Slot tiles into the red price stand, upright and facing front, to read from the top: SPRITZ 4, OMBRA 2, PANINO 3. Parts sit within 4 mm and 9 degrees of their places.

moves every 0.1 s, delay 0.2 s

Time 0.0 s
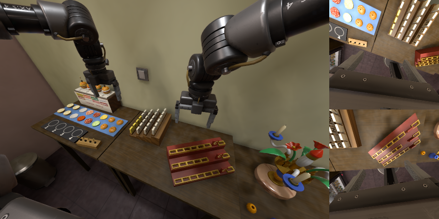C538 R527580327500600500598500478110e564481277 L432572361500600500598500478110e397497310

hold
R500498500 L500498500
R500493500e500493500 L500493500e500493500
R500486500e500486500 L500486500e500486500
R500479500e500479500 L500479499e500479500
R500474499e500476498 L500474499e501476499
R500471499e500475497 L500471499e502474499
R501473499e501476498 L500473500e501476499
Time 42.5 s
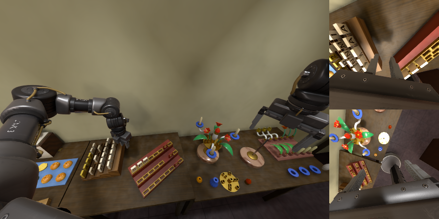C538 R593580310500600500565500424110e626496259 L436654350500600499593500462031e387556328

L458506522500480501500e488501491
L458506522500480500500e489501492
L458506522500481500500
L458506522501483500500
L459505522501486501500
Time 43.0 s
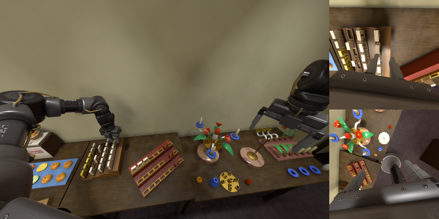C538 R593580310500600500565500424110e627496259 L416657361500600499600500494031e380558323

L465504518500490501500
L475502513500494500500
L486501507
hold
L499499501
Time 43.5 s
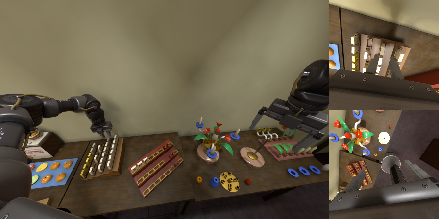C538 R593580310500600500565500424110e627496259 L398659370501600499599500515031e378560321

hold
hold
L501511500
L501523501500501501500
L501531501
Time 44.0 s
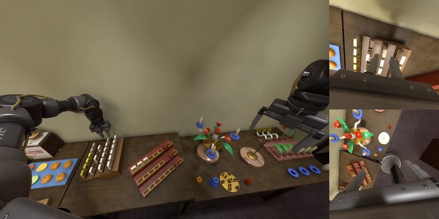C538 R593580310500600500565500424110e627496259 L397659371501600500599499515031e378560321

L500530501
L500523500
L500515499
L500506499
hold
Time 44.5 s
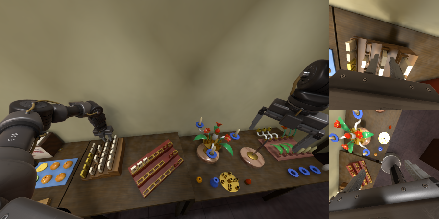C538 R593580310500600500565500424110e626496258 L397671371500600499599500514031e381567323

hold
hold
L500500501500500500469
hold
hold
hold
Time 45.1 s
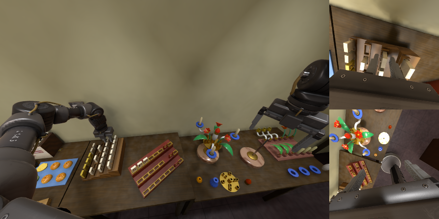C538 R593580310500600500565500424110e626496259 L397673371500600500599500514031e382568323

hold
hold
L500498500
L500492500e498493499
L500482500e495487497
L500467499e491479495
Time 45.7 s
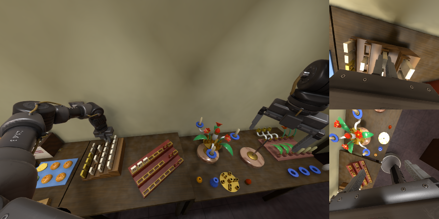C538 R593580310500600500565500424110e626496259 L397673371500600500599500514010e382568323

L502456498e490472494
L509454496e491474494
L518461492500502500500e493478496
L532475487500507500500
L544487482500513500500
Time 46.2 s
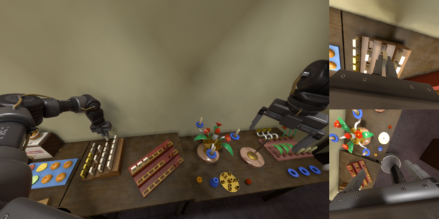C538 R593580310500600500565500424110e627496259 L398658371500600500599500514010e378559321

L550496480499517500500
L550498480499519500500
L549500480499520500500
L548501480500520500500e521498514
L549501480500520499500e522498515
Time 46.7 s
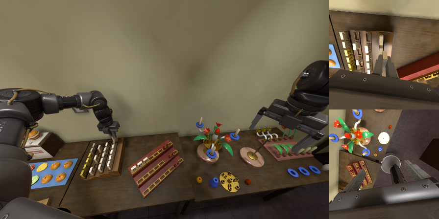C538 R593581310500600500565500424110e627496259 L417651363499600500600501494010e380555323

L549500480500520499500e525497516
L548500480500520499500
L548499481500520500500
L548501481499520500500
L548500480499520500500
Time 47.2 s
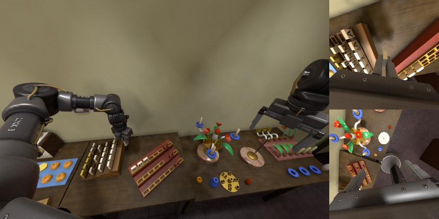C538 R593580310500600500565500424110e626496259 L441651354500600501592500461010e392554331

L548501480500520500500e539500516
L548501480500520500500e543498515
L547501481500517499500
L544501482500513499500
L534502486500508499500
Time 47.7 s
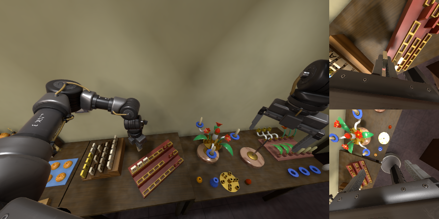C538 R593580310500600500565500424110e626496259 L464651344500600500574500433010e410555338

L522502491
L510501496
hold
hold
hold
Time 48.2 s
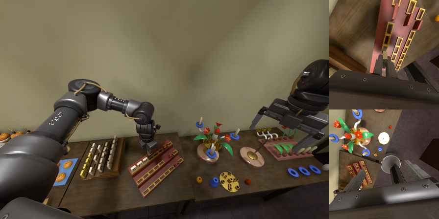C538 R593580310500600500565500424110e626496259 L478652339501600500565500424010e423556342

hold
L501510499500500501500
L500520499
L500527499500500501500
L500526500
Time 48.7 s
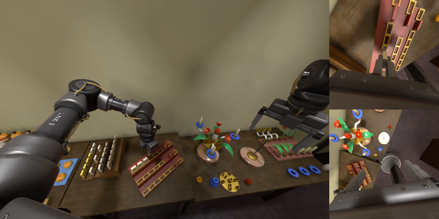C538 R593580310500600500565500424110e626496259 L478653339501600500565500424010e424557342

L500521500
L499517499
L500512499
L500508500
L500504500
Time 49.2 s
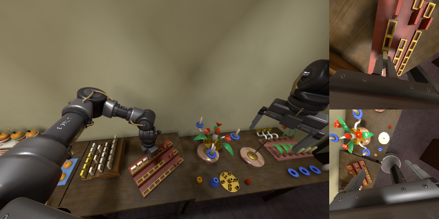C538 R593580310500600500565500424110e626496258 L479664338500600500565500424010e426565341

hold
hold
hold
L500500500500500500521
hold
hold
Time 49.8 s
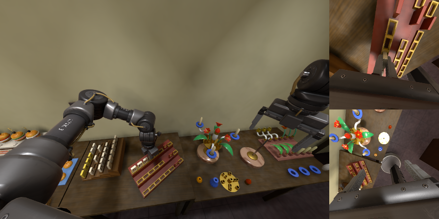C538 R593580310500600500565500424110e626496259 L479666338500600500565500424010e426567341

hold
hold
hold
L500496499e502493501
L500489499e500489501
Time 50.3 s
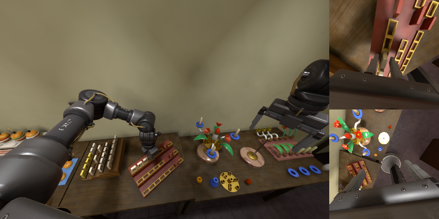C538 R593580310500600500565500424110e626496259 L479666338500600500565500424031e426567341

L499477500e498482501
L498465500e495474501
L489464498500499500500e486474500
L476471495500497500500
L461484493500493500500
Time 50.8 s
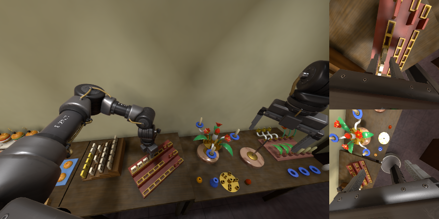C538 R593581310500600500565500424110e627496259 L478657338500600500565500424031e425561342

L451497491500487500500
L447505490499483500500
L447508490499481500500
L449507490500481500500e452503479
L450507490500480501500
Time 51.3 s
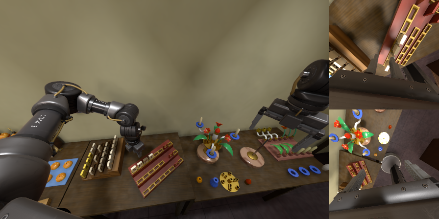C538 R593580310500600500565500424110e627496259 L458652334500600500578500437031e407556337

L451507490500480501500
L450508490500480500500
L449508491500481500500
L449507491500481500500
L449507490500481500500
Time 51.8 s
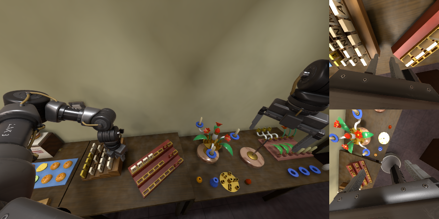C538 R593580310500600500565500424110e626496259 L434656330500600500594500466031e383559325

L450508490500480500500e461500460
L449508490500480500500
L450509491500481500500
L450510491500483500500
L453511491500487500500
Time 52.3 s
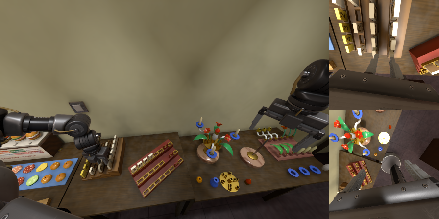C538 R593580310500600500565500424110e626496259 L409660325500600500600500498031e363560306

L461510493500491500500
L473508495
L485505497
hold
hold
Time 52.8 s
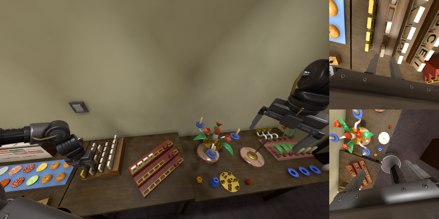C538 R593580310500600500565500424110e627496259 L391664322500600500599500515031e353561289

hold
hold
L500510500
L500522500501499501500
L500530500
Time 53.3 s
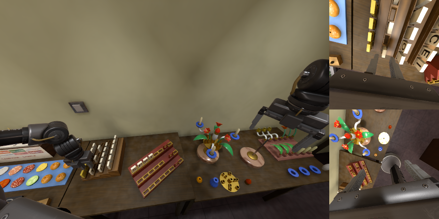C538 R593580310500600500565500424110e626496259 L390665322500600500599500515031e352561288

L500529500
L500522500
L500514500
L500506500
hold
